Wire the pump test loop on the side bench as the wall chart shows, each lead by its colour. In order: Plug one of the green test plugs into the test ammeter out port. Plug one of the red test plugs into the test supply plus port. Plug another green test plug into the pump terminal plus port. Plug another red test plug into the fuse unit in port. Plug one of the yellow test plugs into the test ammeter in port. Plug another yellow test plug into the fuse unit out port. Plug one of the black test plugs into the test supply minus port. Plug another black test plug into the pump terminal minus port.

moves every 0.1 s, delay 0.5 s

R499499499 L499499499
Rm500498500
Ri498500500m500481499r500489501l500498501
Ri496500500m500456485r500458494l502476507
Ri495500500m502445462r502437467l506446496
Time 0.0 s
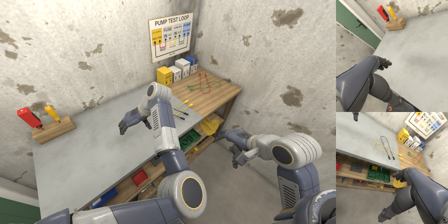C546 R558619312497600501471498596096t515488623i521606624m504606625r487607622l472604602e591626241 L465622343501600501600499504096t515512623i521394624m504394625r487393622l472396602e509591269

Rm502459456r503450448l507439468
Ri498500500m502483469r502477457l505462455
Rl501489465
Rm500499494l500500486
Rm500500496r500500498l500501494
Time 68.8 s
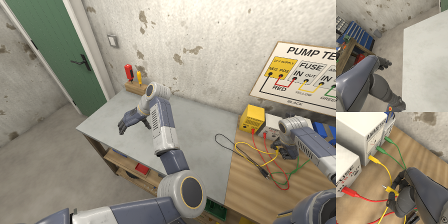C546 R640659334483596524587526458000t517536606i519557607m507545563r490542556l478542551e620589256 L464622343500600500600500504096t515512623i521394624m504394625r487393622l472396602e508591269

hold
hold
hold
hold
hold
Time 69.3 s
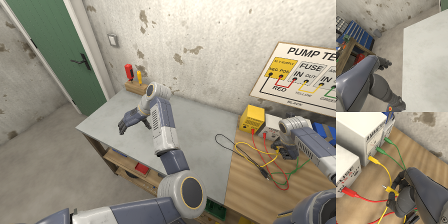C546 R641659333483596524587526458000t517536606i519557607m507545563r490542556l478542551e622589255 L465622342501600500600499504096t515512623i521394624m504394625r487393622l472396602e510591268

R502502506501499500500
R506505513502498499500
R507506518502497499500
R508506520502497499500
R508507521502497499500
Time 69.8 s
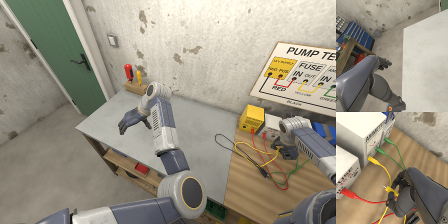C546 R641659333483596524587526458000t518536606i519557607m507545563r490543556l478542551e622589255 L465622342501600500600499504096t515512623i521394624m504394625r487393622l472396602e509591268

R508506520502497499500
R507503517
R506500513501500499500
R504499509
R502499505
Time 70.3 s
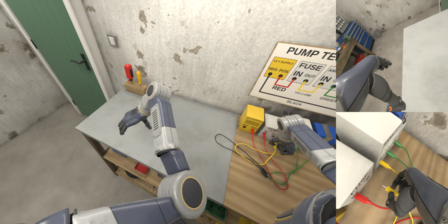C546 R645662342483595526589526463000t518536606i519557607m507545563r490543556l478542551e620590261 L465622342501600500600499504096t515512623i521394624m504394625r487393622l472396602e509591268

R501498503
R500498503
R500498504
R501498504e499495508
hold
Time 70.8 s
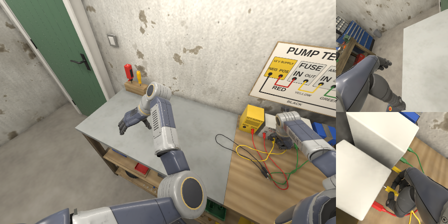C546 R649664350483595527590526465000t518536606i519557607m507545563r490543556l478542551e617590271 L465622342501600500600499504096t515512623i521394624m504394625r487393622l472396602e509591268

hold
hold
hold
R500498503
R500498505
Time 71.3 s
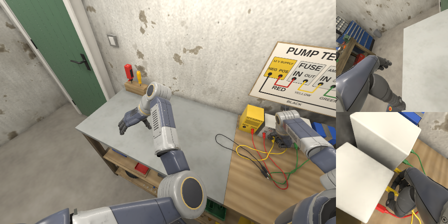C546 R649664352483595527590526465000t518536606i519557607m507545563r490543556l478542551e616589273 L465622342501600500600499504096t515512623i521394624m504394625r487393622l472396602e509591269

R500498507
R501498509
R501498510
R501497511
hold
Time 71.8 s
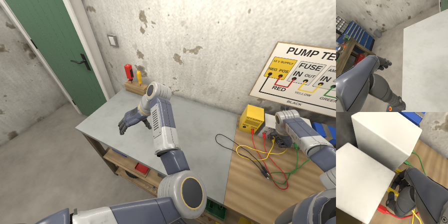C546 R649664352483595527590526464000t518536606i519557607m507545563r490543556l478542551e616589274 L465622342501600501600499504096t515512623i521394624m504394625r487393622l472396602e509591269

Rt503521486i505479485
hold
hold
hold
R499498505t502511493i502488493
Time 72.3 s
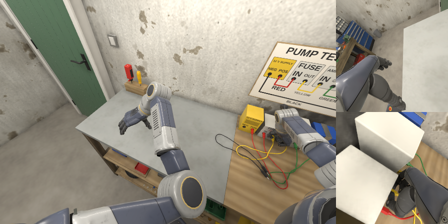C546 R650664354483595526590526464000t518536606i518557608m507545563r490543556l478542551e615588277 L465622343501600501600499504096t515512623i521394624m504394625r487393622l472396602e509591269

R499498503t501500500i500499500
R499499501t500498500i500501500
R498499500t501497500i500503500
R497500498500499500500t500496502i499504500
R497498496t500494501i499506500m500499503r500499502l500499501 L499499498
R495488491500497500500t500496500i499505500m500498507r500500504l501497503
R494477487500493499500m500498507r500498506l500499504
